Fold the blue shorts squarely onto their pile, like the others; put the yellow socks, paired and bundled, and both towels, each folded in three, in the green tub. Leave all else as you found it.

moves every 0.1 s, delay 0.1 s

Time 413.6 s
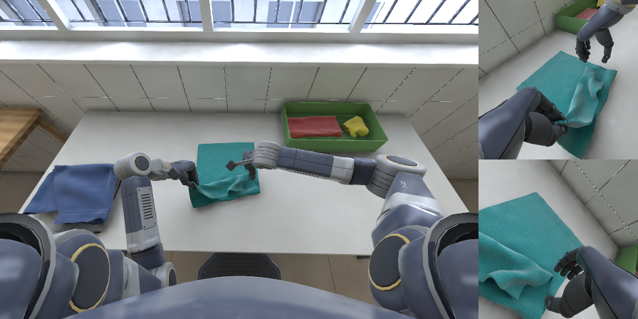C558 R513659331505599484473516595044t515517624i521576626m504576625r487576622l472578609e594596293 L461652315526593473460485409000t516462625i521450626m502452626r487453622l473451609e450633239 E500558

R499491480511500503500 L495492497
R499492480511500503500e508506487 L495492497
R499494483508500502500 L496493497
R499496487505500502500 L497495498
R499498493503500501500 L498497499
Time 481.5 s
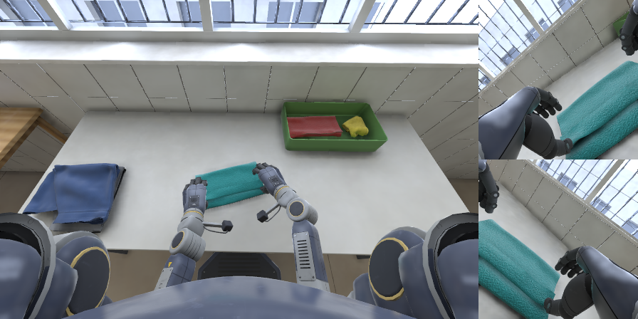C558 R522660323481591536463459583052t515513624i521580625m504580625r488581621l472583610e539622206 L469659309499591541510541409052t515487625i521420626m504420625r487419621l473417609e458609188 E500558

R499498502488499497500 L500499502487501497500
R499500503486499496500 L500500503486501497500
R499499504486499495500 L501500504486501497500
R499499504487499496500 L500499505486500497500
R498500505487499496500 L500499505486500497500
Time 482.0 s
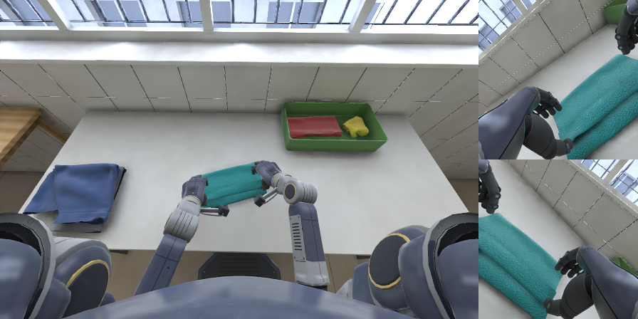C558 R522659324488598513460483590052t515513624i521580625m504580625r488581621l472583610e541627217 L470660310504598518510517402052t515487625i521420626m504420625r487419621l473417609e445619199 E500558

R497500506487499496500 L500499506486500497500
R497500506486500496500 L499500507486500497500
R497500507486500496500 L498500508486500497500
R497500508487499496500 L499501508486501497500
R497500507489499496500 L499500507488501498500
